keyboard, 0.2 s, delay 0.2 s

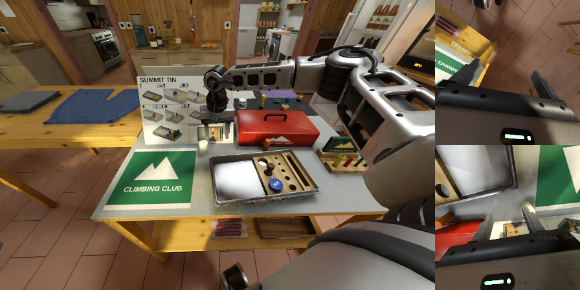R -1 351 426, 0 100 0, -99 0 -13, 62. L -425 283 33, 0 100 0, -91 0 -41, 110. Base. Head -24 43. Camera 471, 0 68 73, 100 0 0

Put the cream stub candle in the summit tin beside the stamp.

R> a17 f16 w9
